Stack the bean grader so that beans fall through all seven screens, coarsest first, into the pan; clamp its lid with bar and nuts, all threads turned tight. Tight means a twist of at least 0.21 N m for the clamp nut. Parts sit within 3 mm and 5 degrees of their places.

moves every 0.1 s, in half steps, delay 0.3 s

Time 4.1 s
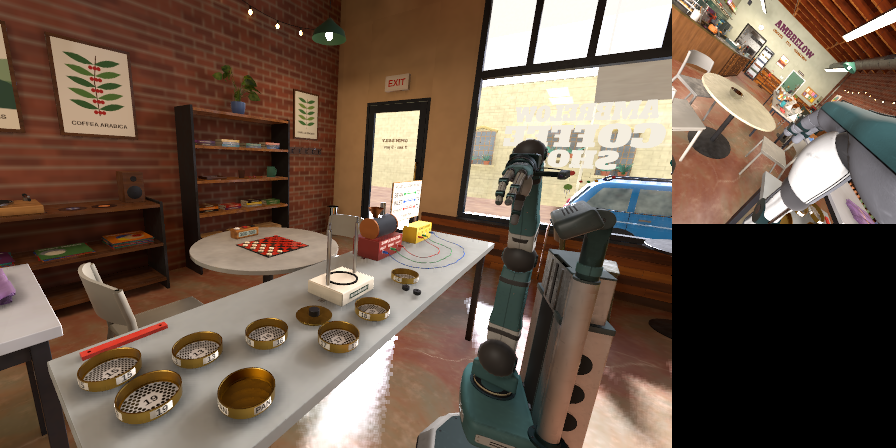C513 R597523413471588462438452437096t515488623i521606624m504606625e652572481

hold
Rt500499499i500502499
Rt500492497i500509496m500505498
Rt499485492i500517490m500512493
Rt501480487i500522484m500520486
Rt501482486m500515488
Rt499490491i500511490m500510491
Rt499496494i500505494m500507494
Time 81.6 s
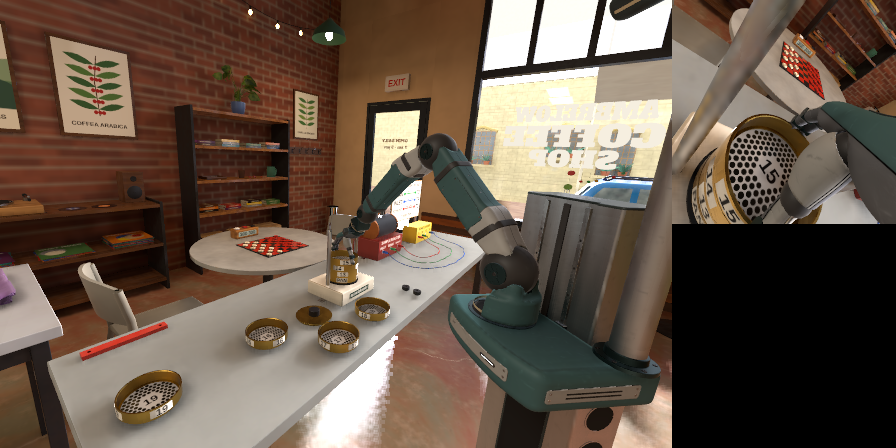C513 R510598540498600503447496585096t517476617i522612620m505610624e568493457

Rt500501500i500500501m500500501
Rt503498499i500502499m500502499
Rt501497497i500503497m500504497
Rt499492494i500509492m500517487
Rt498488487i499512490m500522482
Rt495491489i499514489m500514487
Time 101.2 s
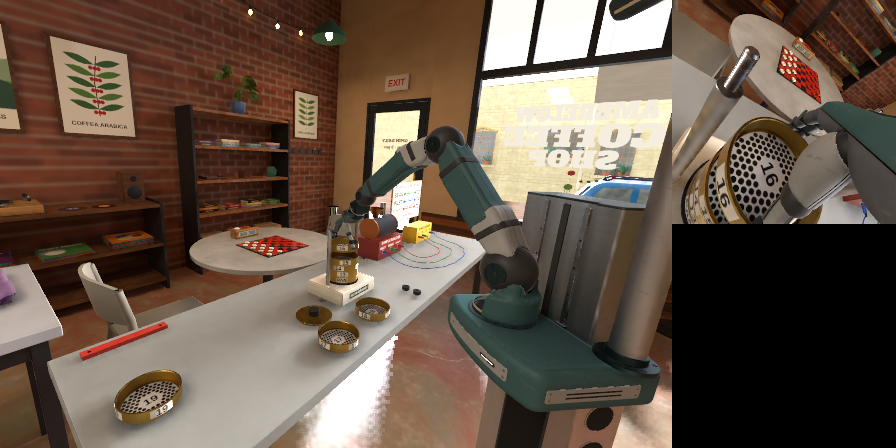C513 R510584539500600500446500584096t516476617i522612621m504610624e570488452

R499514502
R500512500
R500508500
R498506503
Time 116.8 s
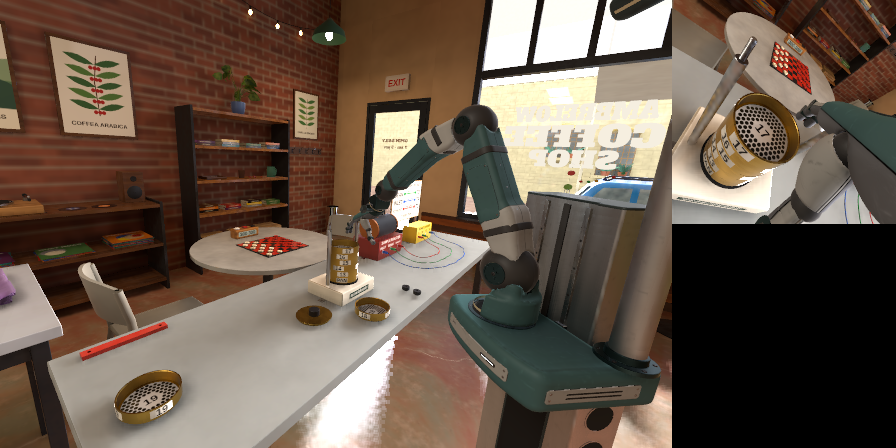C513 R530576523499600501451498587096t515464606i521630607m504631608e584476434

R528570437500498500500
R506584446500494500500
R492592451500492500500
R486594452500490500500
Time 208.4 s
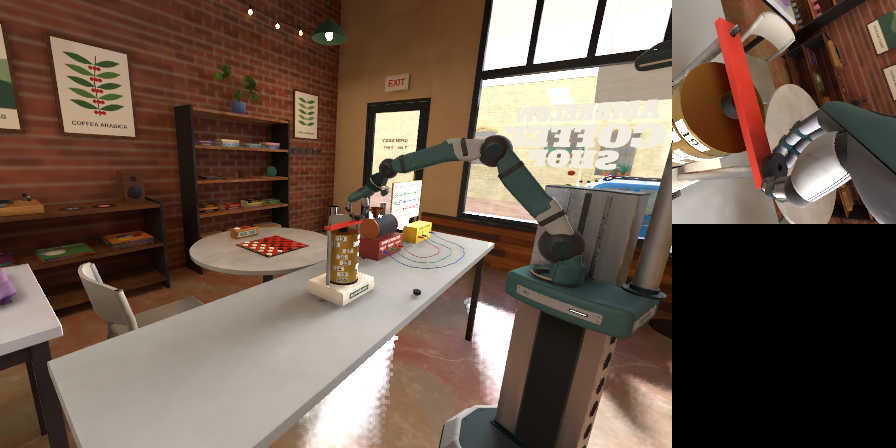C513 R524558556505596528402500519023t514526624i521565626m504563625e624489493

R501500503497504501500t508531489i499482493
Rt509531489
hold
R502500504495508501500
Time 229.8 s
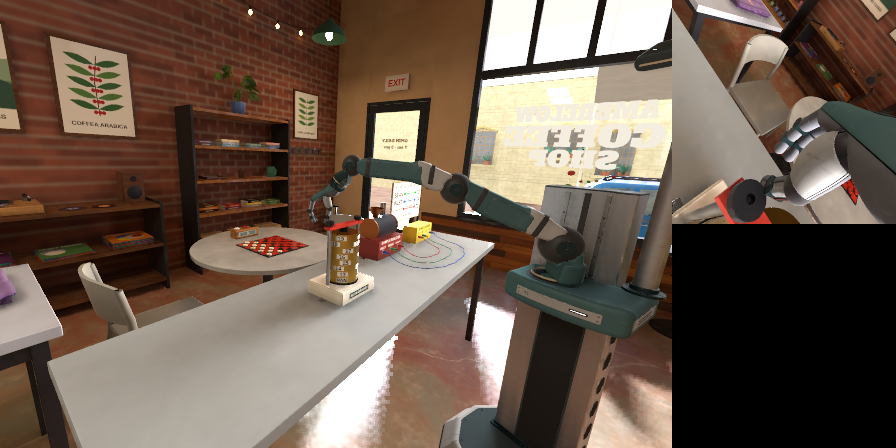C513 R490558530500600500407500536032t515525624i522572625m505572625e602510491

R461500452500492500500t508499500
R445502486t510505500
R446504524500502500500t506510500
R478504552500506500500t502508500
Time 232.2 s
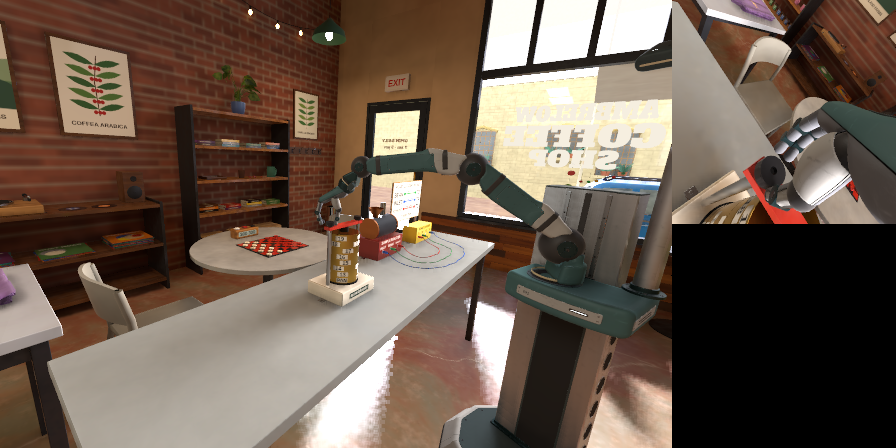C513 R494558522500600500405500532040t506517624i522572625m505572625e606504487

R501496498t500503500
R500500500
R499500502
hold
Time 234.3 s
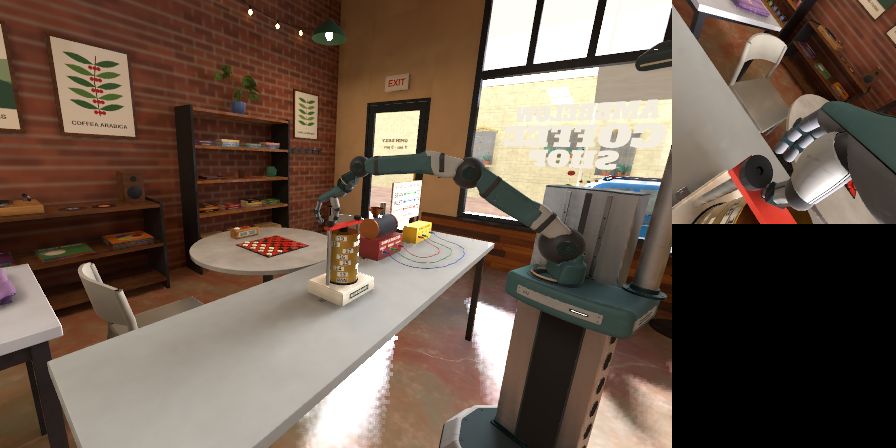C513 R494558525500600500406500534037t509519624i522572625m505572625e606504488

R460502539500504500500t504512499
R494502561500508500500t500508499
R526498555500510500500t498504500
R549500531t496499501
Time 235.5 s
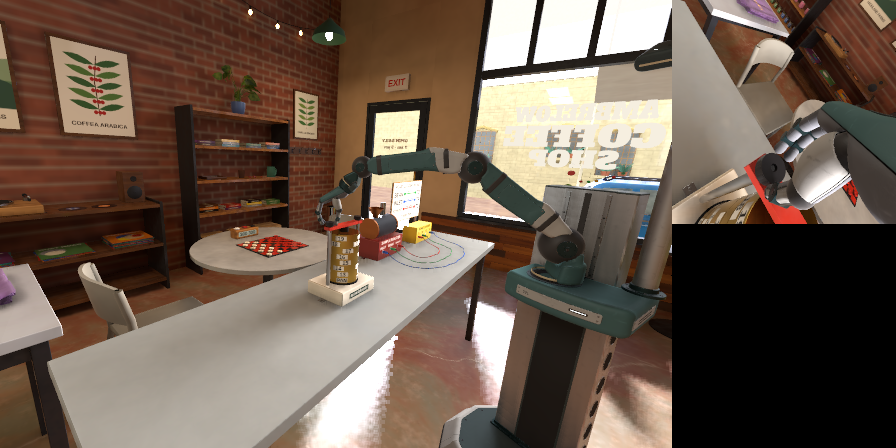C513 R496558522501600506403500525036t513521624i522572625m505572625e608501486

R501500494524470498500
R502500497525470501500
R501502498521476501500
hold
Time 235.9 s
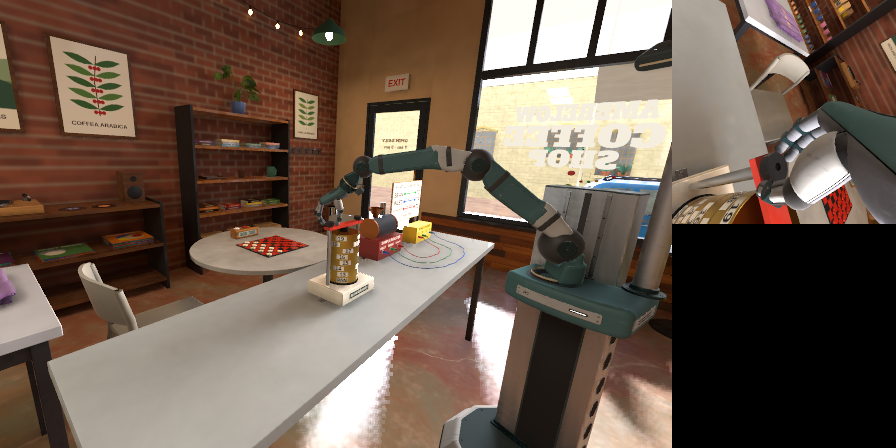C513 R496558522501598520400500506037t517520624i522572625m505572625e608500485

hold
hold
hold
hold
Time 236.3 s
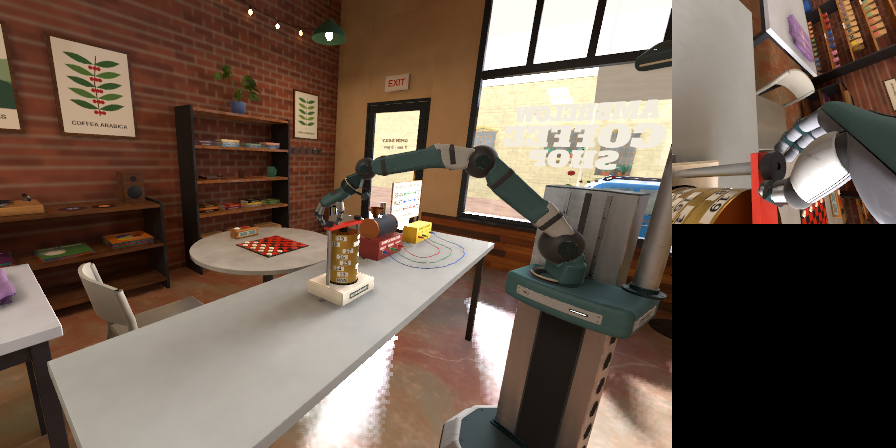C513 R496558522497594533401500490035t515521624i522572625m505572625e610498484

hold
hold
R500500496
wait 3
Rt500505500i500495500m500495500
R502500501
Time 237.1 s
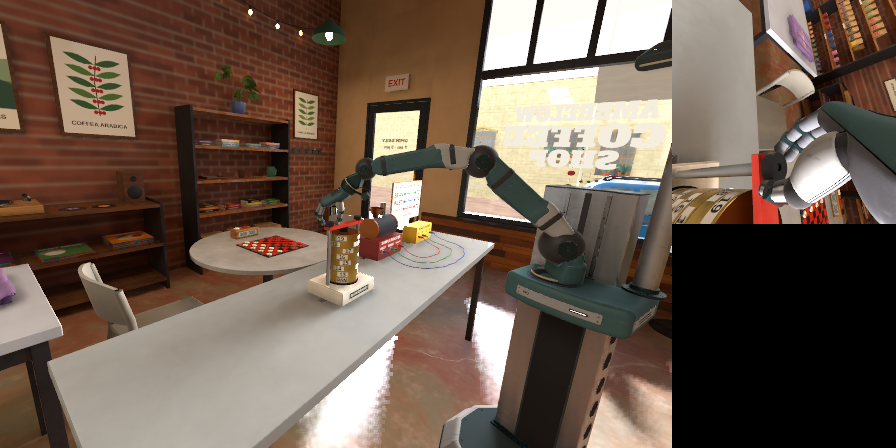C513 R496558522497594533401500490035t515521624i522572625m505572625e610498484

Rt500505500i500495500
Rt499500500m500495500
Rt500499500i499500500m500495500
Rm500495500
R501500503t500507499i499495499m500499499
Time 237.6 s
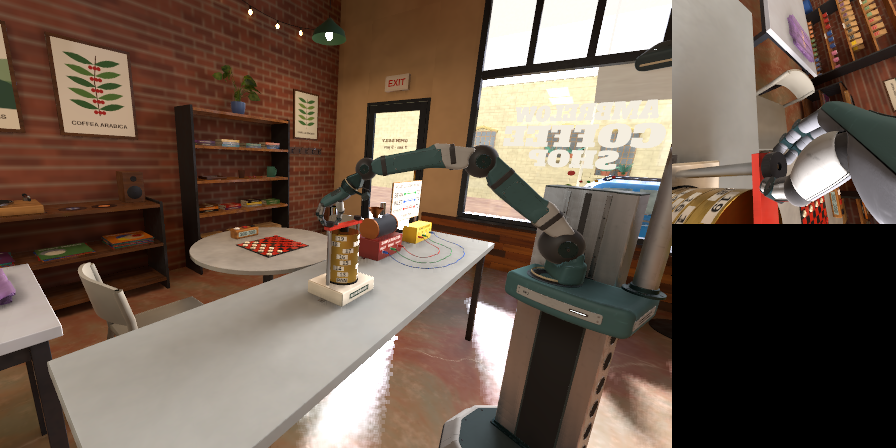C513 R497558522497594533401500490028t515525625i522568626m505568625e610498484

Rt501518496i500488497m500496498
R502500501498502499500
R499500502491512499500t501517495i500488497m500495498
R498500503481522500500t501519494i499485496m500494498
R500498504477528500500t502521493i499485495m500493497
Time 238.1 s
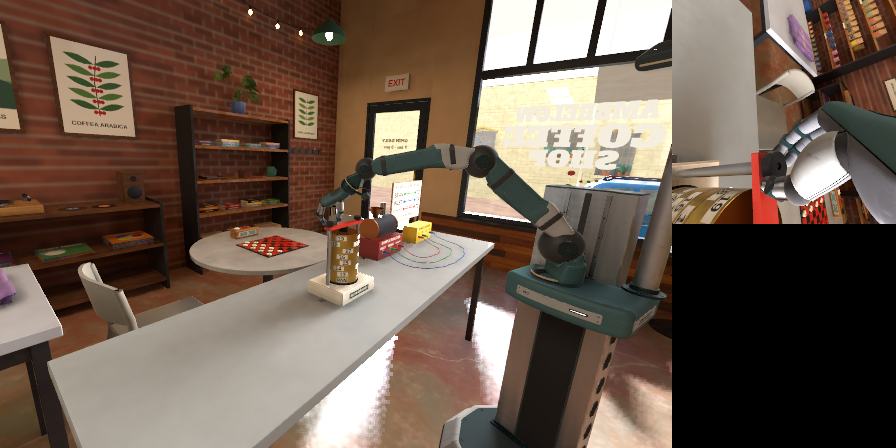C513 R497558522497594533400500490024t516526625i521568626m505565625e610498484

R500498504478528501500t503523493i499483495m500492497
R500498504486518501500t504525492
Rt506528490i499482494m500491497
Rt507531489i498480493m500490497
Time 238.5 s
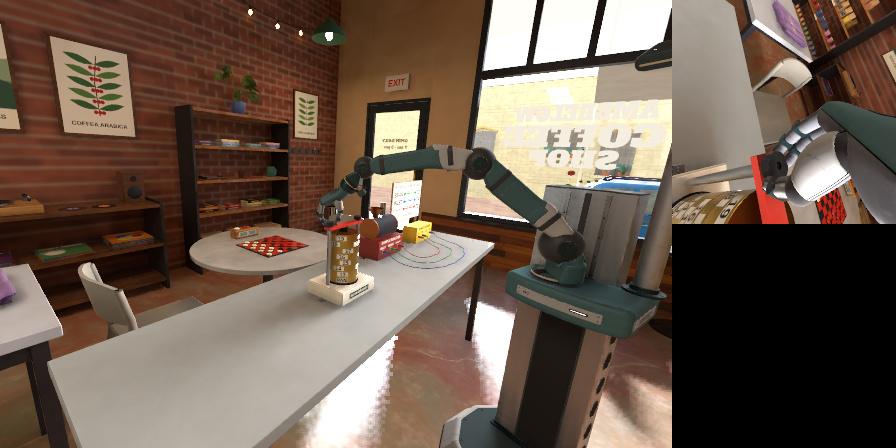C513 R496558522501598520400500506023t513527624i522566625m504564625e609499485

hold
R500498500i498479493
Rt507531488
hold
hold
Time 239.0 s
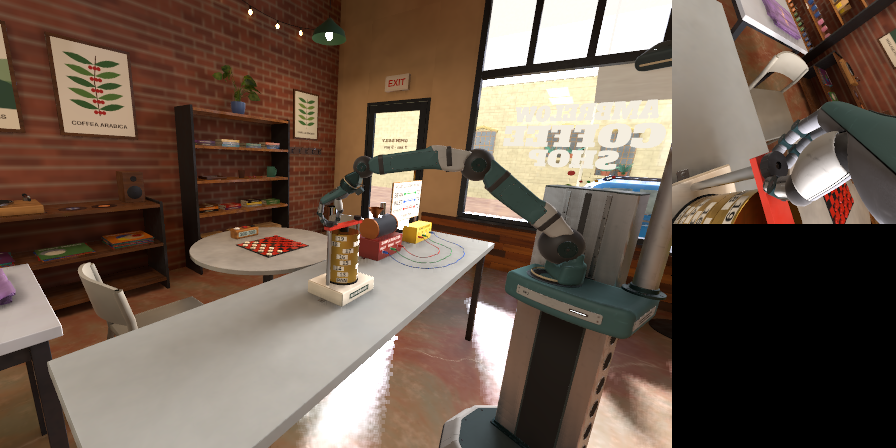C513 R496558522502599516401500511021t513527624i521566626m504562625e608500486

R500498500t507528490i498481493m501493497
Rt508531488i497479492m501492497
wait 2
R501498503490514501500
R500498504482526503500
R501498505476532505500
R501498505477534507500
R501498505477534507500
R504498505479534508500t511531488m501493497
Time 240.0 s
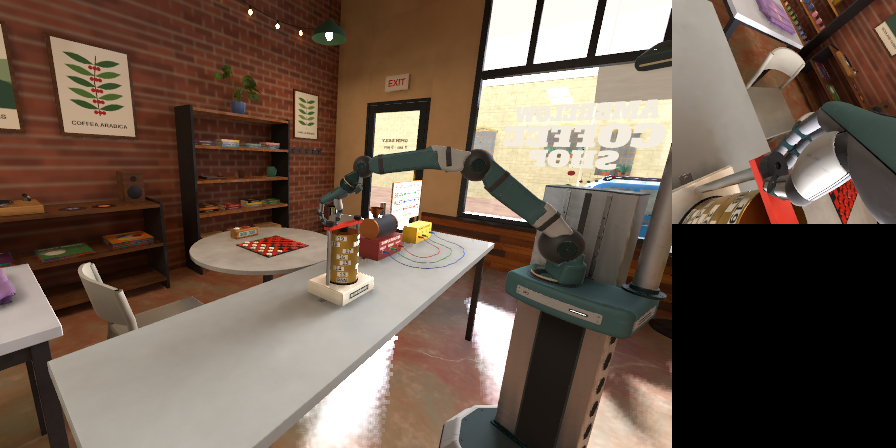C513 R496558522502600508402500522021t513527624i520566625m504562625e608501486

R504500505478534510500
R504500505478534513500
R504500505478534513500
R504500505478532513500t513531488
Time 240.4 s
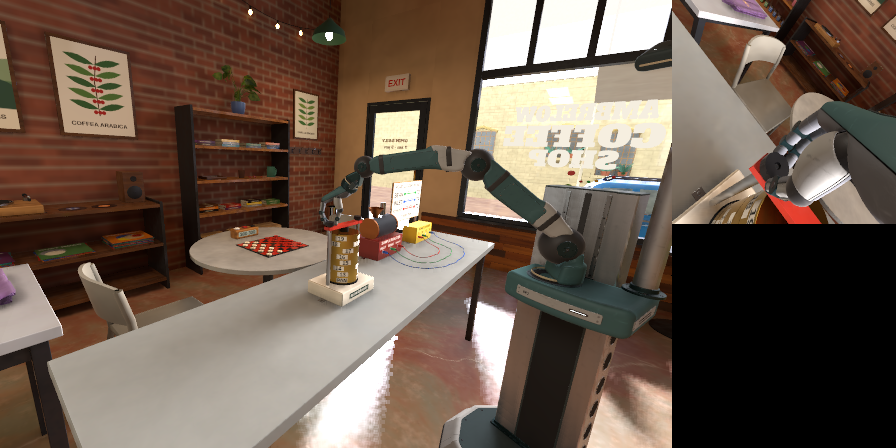C513 R497558522496600493410500544021t511528624i520566625m504562625e610499487

R505502503479532516500
R505502503481530517500t515531488
R503502502487520511500
R501502503494510506500
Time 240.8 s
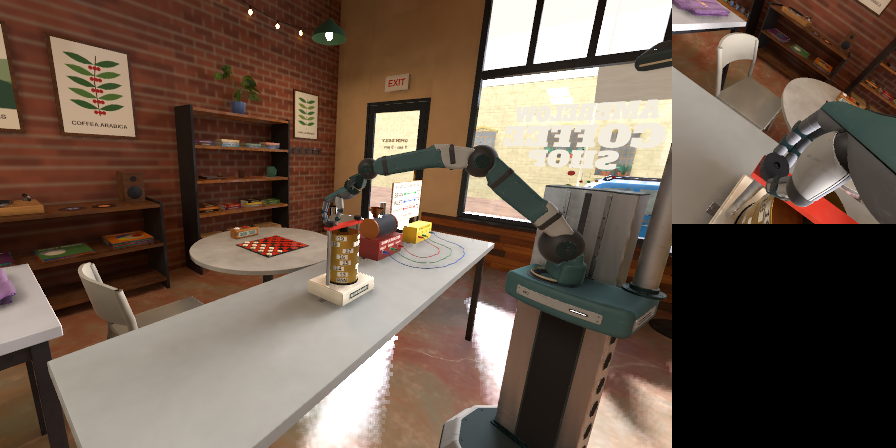C513 R497558523484597481422500563021t510528624i520566625m504563625e613496486

Rt516531488
hold
hold
R498500499t516531487
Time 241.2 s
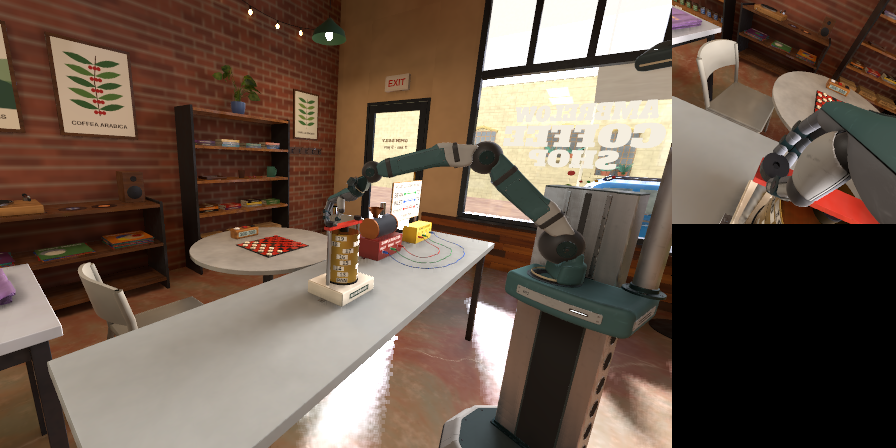C513 R497558523475594476430500571021t510528624i520566626m504563625e614495486

R498500499500500500500
hold
hold
hold
R497500498t512527490i500481493m500495498
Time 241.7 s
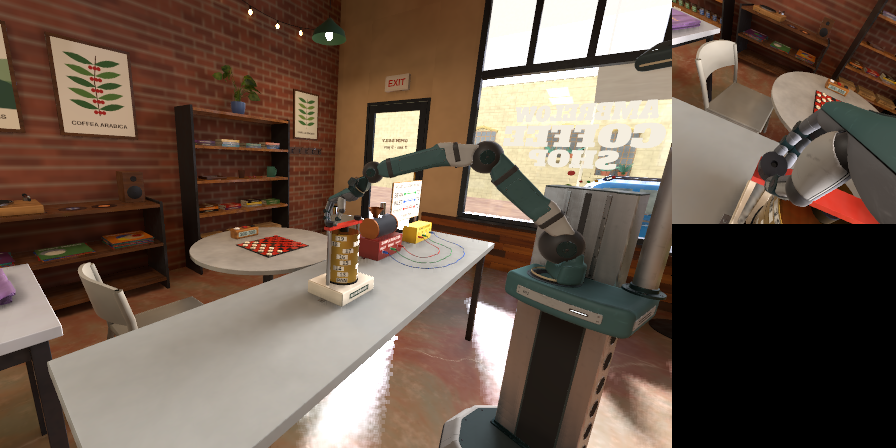C513 R498558523475594476430499571020t512528624i520566626m504562624e614494486

Rt506511497i500492498m500498499
Rt500499500i500501500m500501500
Rt500497500i500503500m500503500
Rt501496500i500505500m500505500
Rt503494500i500507500m500509500
Rt505494500i501505500m500509500
R501502503t503497501i501501500m500506501
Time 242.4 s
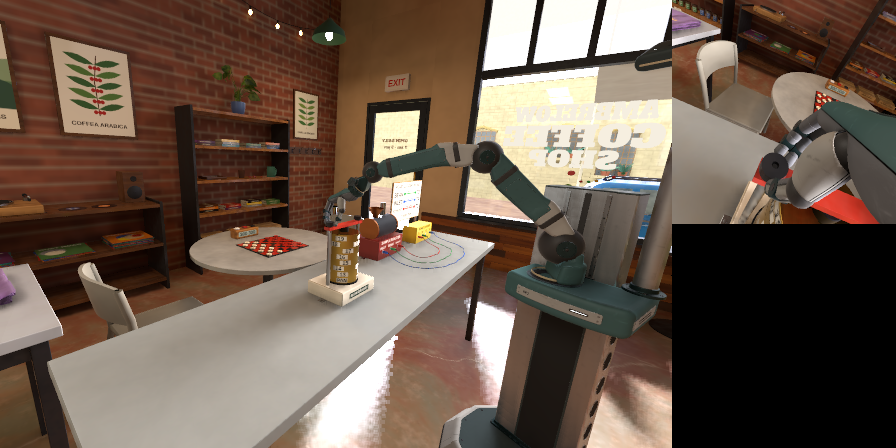C513 R497558522475594476430499571028t511525624i520570626m504565625e614494486

Rm500501501
R502500501t500501500
Rm500499500
Rt500501500i500499500
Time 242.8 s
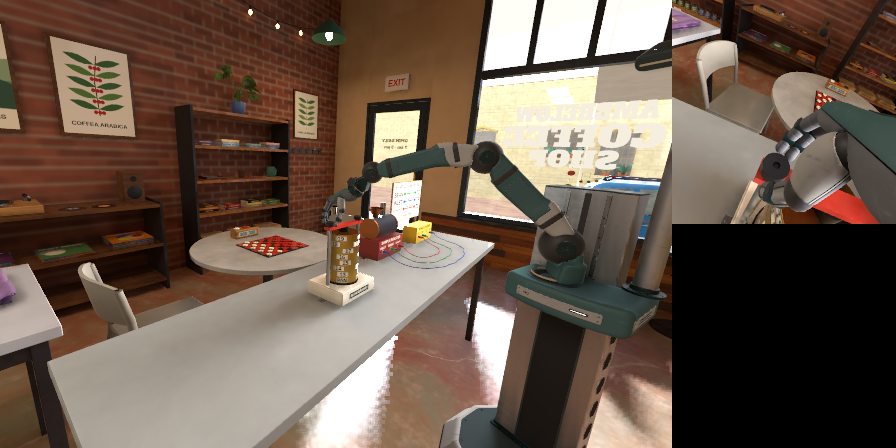C513 R497558523475594476430499571039t515520624i521574626m504574625e614494486

hold
R498500499
hold
R499500497502496497500
R497500498510486492500
R495500497515476486500
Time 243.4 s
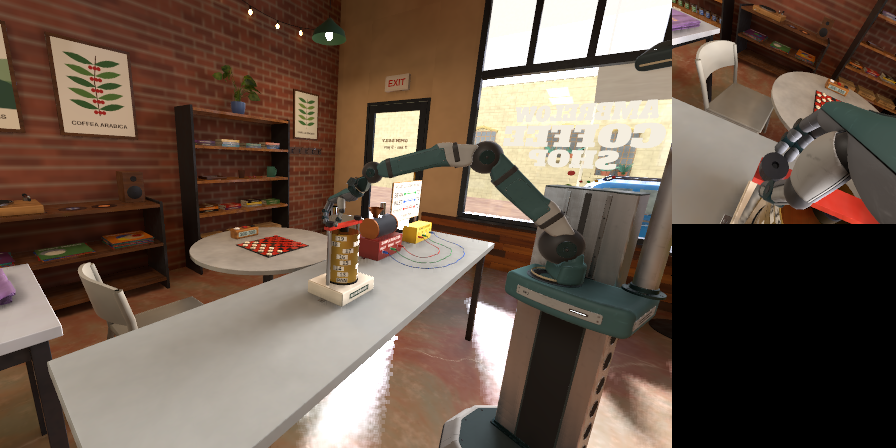C513 R497558523475594476430499571036t515521625i521572626m504572625e614494486

R495500497519470483500
R496498495521468484500
R496498495520468486500
R496498495521468489500
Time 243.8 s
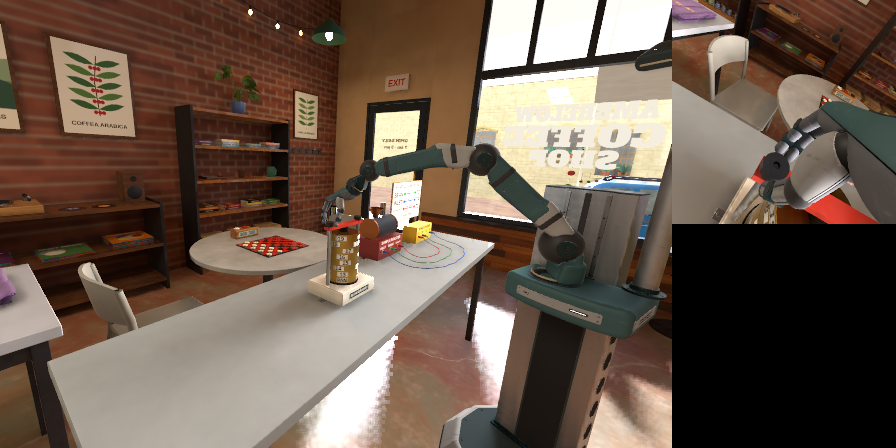C513 R497558523484597481422500563036t515521625i521572626m504572625e612496486

R498500496519468491500
R498500496521468492500
R498500496521470492500
R499498495520470493500
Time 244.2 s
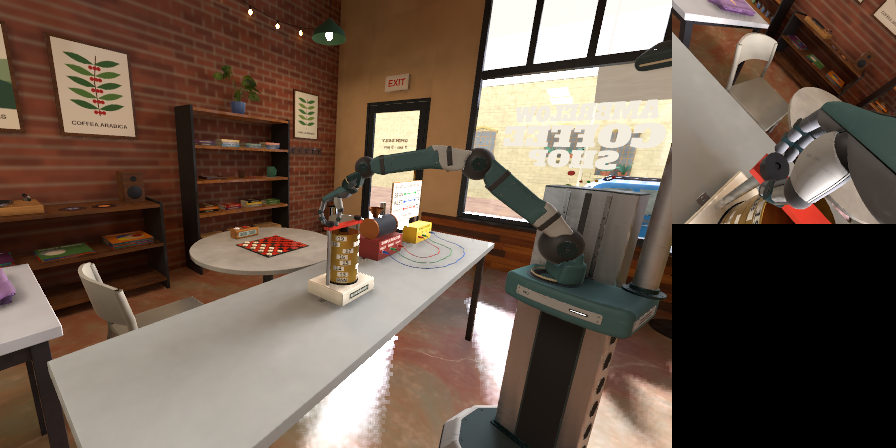C513 R496558522498600495408500540036t515521625i521572626m504572625e609500487

R500500496522468494500
R500500496523468497500
R500500496523468497500
R501500494524470498500
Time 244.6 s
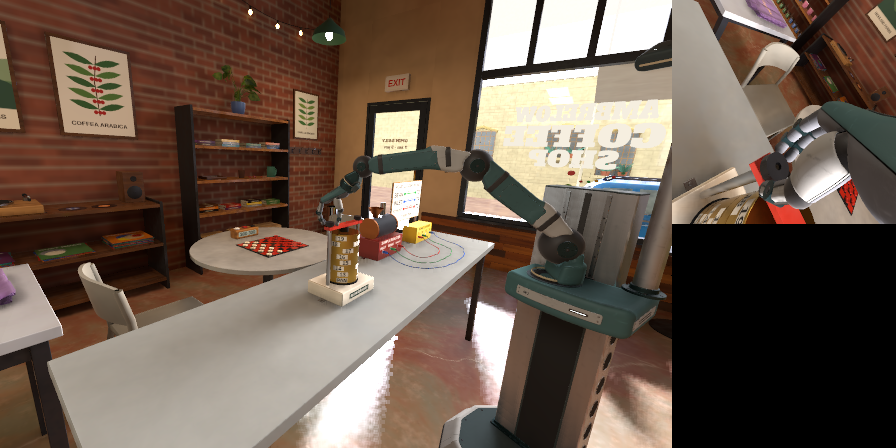C513 R496558522502599511402500519036t515521625i521572626m504572625e608501486

R501500494523470500500
R500500496521474501500
R499500497513484501500
hold
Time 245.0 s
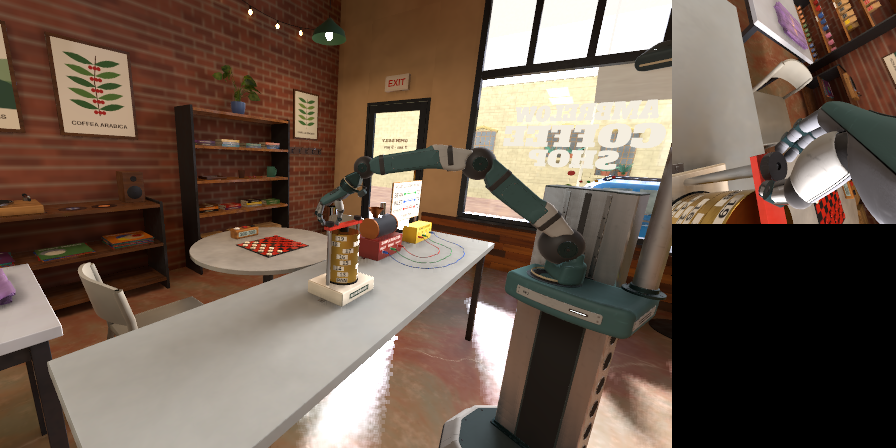C513 R496558522500597526400500499036t515521625i521572626m504572625e609499485

R500500500500500500500
hold
hold
hold
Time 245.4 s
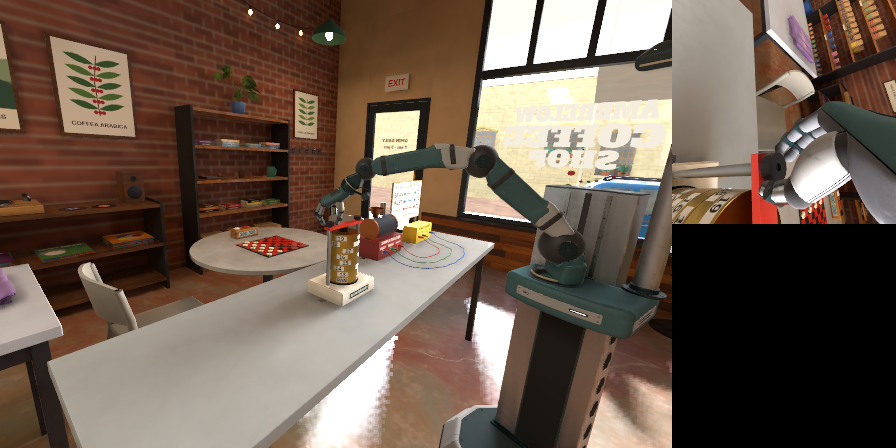C513 R496558522496594533401500489036t515521625i521572626m504572625e610498484

hold
R500502500
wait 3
R503500499t500506500i500494500m500495500
R503498499
Ri500494500m500495500
Rt500501500i500499500m500495500
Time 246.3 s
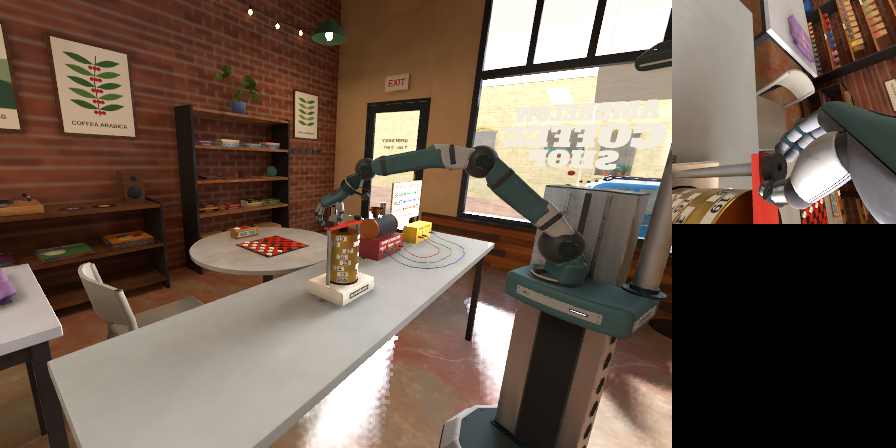C513 R496558522497594533401500490036t515521625i521572626m504572625e610498484

Rm500495500
Rm500495500
Rt501507498i500494498m500498499
Rt502519495i500487496m500495497
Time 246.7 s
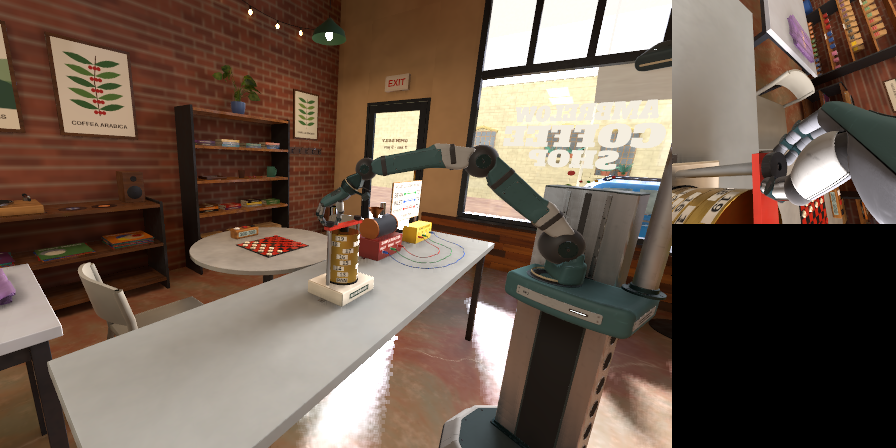C513 R496558522497594533401500490027t515525625i521568626m504566626e610497484

R502500501498502499500t503529490i500480494m501492496
R501498503491512499500t503532488i499479493m501490496
R501498503481524500500
R500498504477530500500
R500498504477528500500
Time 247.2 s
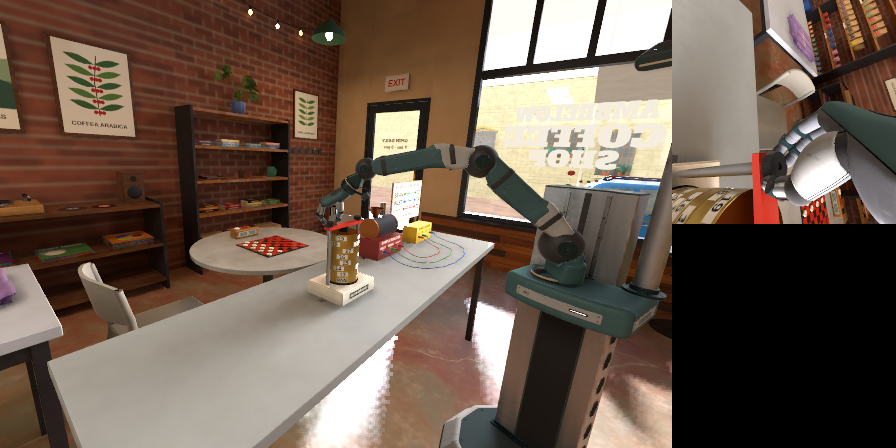C513 R497558522497595532400500491023t515527624i522567625m504564625e610498484

R501498503486518501500t507531489
hold
hold
Rt510531488
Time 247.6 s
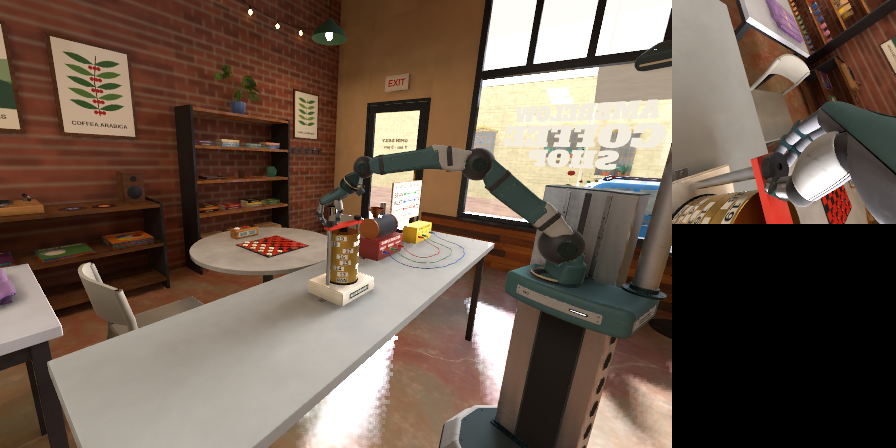C513 R496558522502599517401500510022t511527624i521566625m504564625e609500485

hold
R502498504
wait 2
R502498504490514501500t511531488m500490496
R501498505482526503500
R503498506477532503500
R503498506478532506500
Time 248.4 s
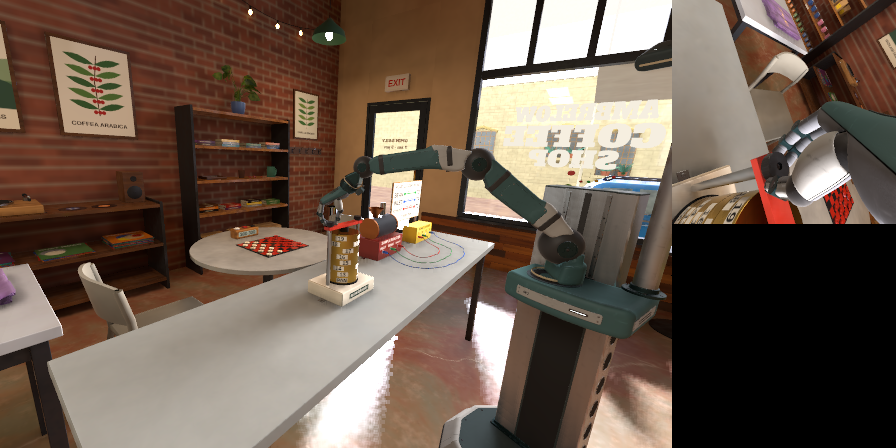C513 R497558522502599514401500514022t511528624i521566625m504564625e609500486

R505498508479532508500t515531488i498479492
R505498508479532508500
R505498508479534508500
R507498509478534510500t518531487
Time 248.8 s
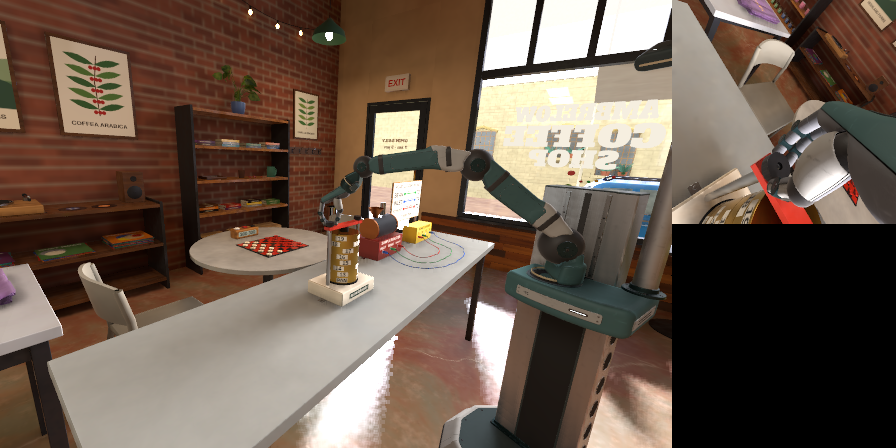C513 R496558522500600500405500533021t508528624i522565625m504564625e608500486

R508500507478532513500
R508500507481530512500t520531487
R502498501488520509500
Rt517529488i500476491m500495498
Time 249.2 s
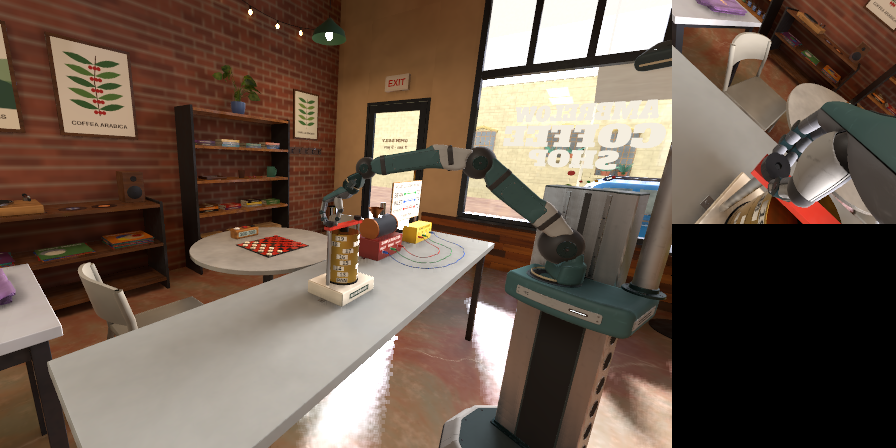C513 R497558523490598485417500555020t509529623i520566625m504562624e611498487

hold
hold
R498498496t518529488
hold
